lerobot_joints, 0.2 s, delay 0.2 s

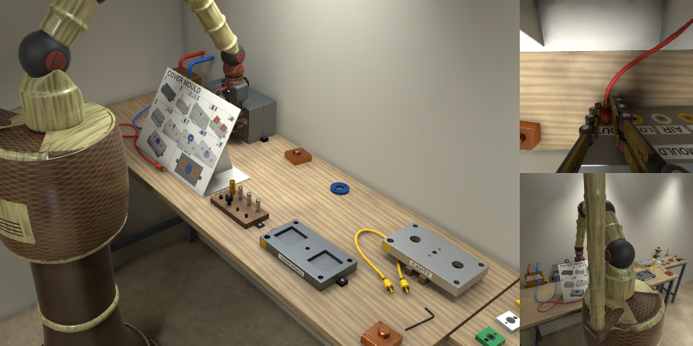R joints 19 43 33 71 0 29 2, 660 -218 68, 6 -2 -100, 36 93 0, 17. Torso joints 415. Base. Camera -1005 -1161 1058, 76 39 -53, 47 -88 2
{"j1.pos": 19.1, "j2.pos": 43.1, "j3.pos": 32.7, "j4.pos": 71.1, "j5.pos": -0.1, "j6.pos": 29.0, "j7.pos": 2.3, "grip.pos": 13, "t1.pos": 414.8, "forward.pos": 0.0, "left.pos": 0.0, "turn_left.pos": 0.0}

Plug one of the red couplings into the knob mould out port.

{"j1.pos": 19.1, "j2.pos": 42.9, "j3.pos": 32.8, "j4.pos": 71.3, "j5.pos": -0.1, "j6.pos": 29.1, "j7.pos": 2.3, "grip.pos": 22, "t1.pos": 414.9, "forward.pos": 0.0, "left.pos": 0.0, "turn_left.pos": 0.0}
